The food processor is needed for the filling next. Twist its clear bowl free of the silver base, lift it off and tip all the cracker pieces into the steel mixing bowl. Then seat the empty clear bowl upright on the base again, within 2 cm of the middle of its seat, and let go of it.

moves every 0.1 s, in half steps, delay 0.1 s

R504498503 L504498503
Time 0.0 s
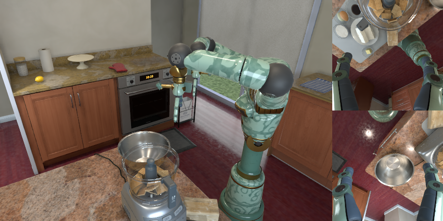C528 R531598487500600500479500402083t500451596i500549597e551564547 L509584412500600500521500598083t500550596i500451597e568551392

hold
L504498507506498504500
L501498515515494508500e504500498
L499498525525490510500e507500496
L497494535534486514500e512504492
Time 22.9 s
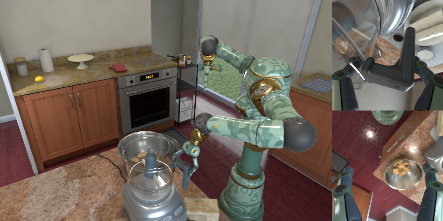C528 R544598500500600500479500402083t500450596i500549597e558565561 L512632401460590482581526448052t500534596i500471597e583581376

L504494503
hold
L502496504
L502502504501498502500
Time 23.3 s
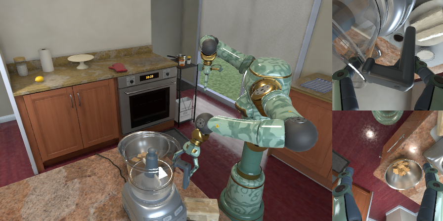C528 R544598500500600500479500402083t500450596i500549597e558565561 L512632401459590483581527447052t500534596i500471597e583581376

L501510502498498501500
L501516502498498501500
L502520504498498501500
L504518503
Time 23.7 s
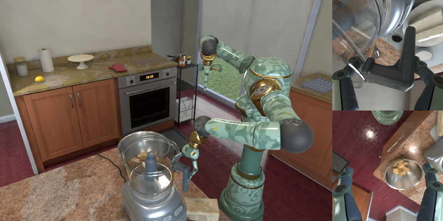C528 R544598500500600500479500402083t500450596i500549597e558565561 L512636401461590480582524448052t500534596i500471597e581582377

L504516503
L504516503
L504516503
L504514503
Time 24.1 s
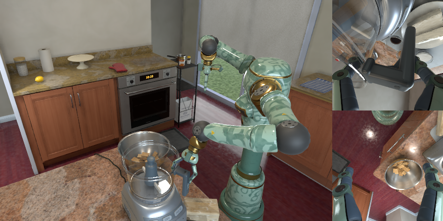C528 R544598500500600500479500402083t500450596i500549597e558565561 L512641401462590479582523448052t500534596i500471597e580584377

L504508503
L504502503
hold
hold
L500498496502504504500
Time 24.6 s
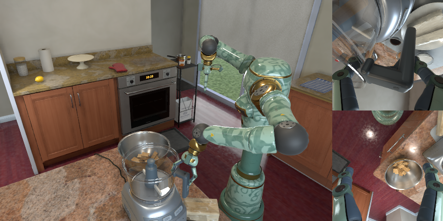C528 R544598500500600500479500402083t500450596i500549597e558565561 L512643402462590479582523448052t500534596i500471597e579584377

L495498491502512504500
L490498485502520504500
L487498479503524505500
L485498479503526505500
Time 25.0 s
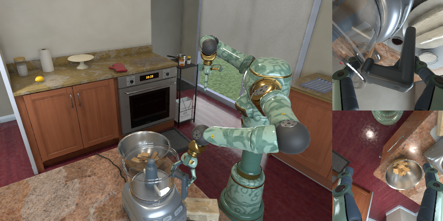C528 R544598500500600500479500402083t500450596i500549597e558565561 L511642400460590482578523441052t500534596i500471597e580584377

L483498479502526504500
L481498480502526504500
L479498481502526504500
L480498483502524504500
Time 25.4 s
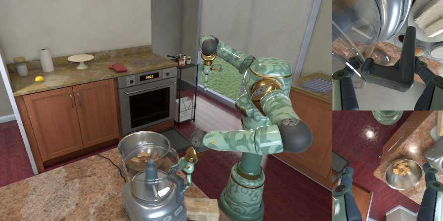C528 R544598500500600500479500402083t500450596i500549597e558565561 L507642395458590490565523428052t500534596i500471597e581583377

L482498487502522504500
L487498491504516503500
L491498496504510504500
hold
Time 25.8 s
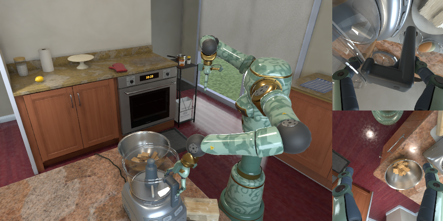C528 R544598500500600500479500402083t500450596i500549597e558565561 L504642392457590497554522419052t500534596i500471597e580584377

hold
hold
L498502501500502500500t500481498i500527492
Lt500499500i500500501
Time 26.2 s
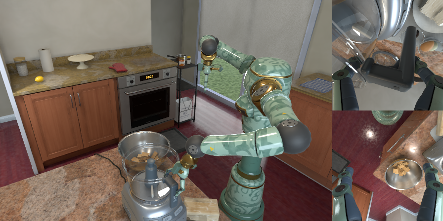C528 R544598500500600500479500402083t500450596i500549597e558565561 L503642392457590497552523418052t500534596i500471597e580584377

Lt500502500i500498500
Lt500504500i500496500
L501500502503500501500t500508500i500489499
hold
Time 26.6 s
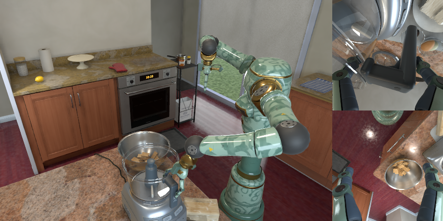C528 R544598500500600500479500402083t500450596i500549597e558565561 L502643392457590497552522417060t500538595i500468598e579584377

Lt500503501
Lt500499501
Li500499500
hold
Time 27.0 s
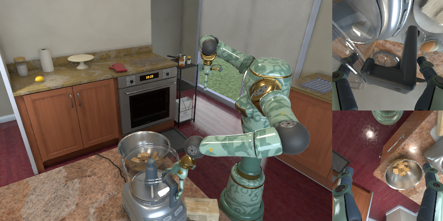C528 R544598500500600500479500402083t500450596i500549597e558565561 L503643392457590498552523418073t500543596i500459597e579584377

Lt500499500
L504496503
L504492504
L506488504
L510482506
L513470509
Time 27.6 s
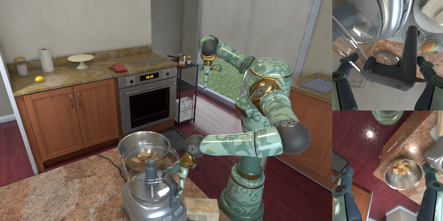C528 R544598500500600500479500402083t500450596i500549597e558565561 L503642392457590498552523418072t500541596i500459597e580583377

L517454512
L521440514
L523430515
L523426515
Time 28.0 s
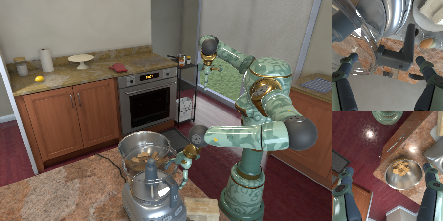C528 R544598500500600500479500402083t500450596i500549597e558565561 L506633394457590498552523418072t500541596i500459597e584580376

L521432514e515498499
L517446512e511502499
L511464508e504498500
hold
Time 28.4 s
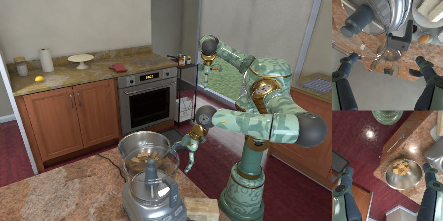C528 R544598500500600500479500402083t500450596i500549597e558565561 L510619397457590498552523418072t500541596i500459597e588577376

hold
hold
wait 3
L501498502
hold
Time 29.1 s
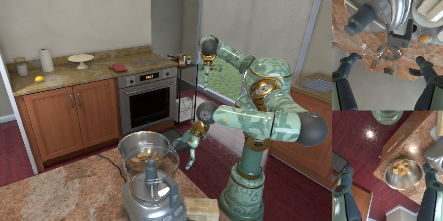C528 R544598500500600500479500402083t500450596i500549597e558565561 L510617397457590498552523418072t500541596i500459597e588577376

hold
L504498503
hold
hold
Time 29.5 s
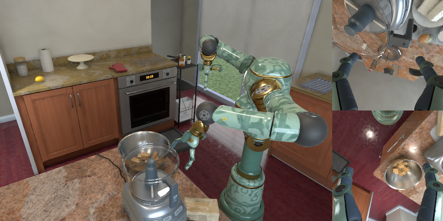C528 R544598500500600500479500402083t500450596i500549597e558565561 L510617397457590498552523418072t500541596i500459597e588577376

hold
hold
hold
hold
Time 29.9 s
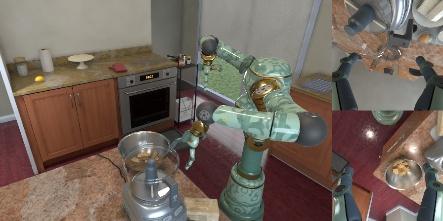C528 R544598500500600500479500402083t500450596i500549597e558565561 L510617397457590498552523418072t500541596i500459597e588577376

done
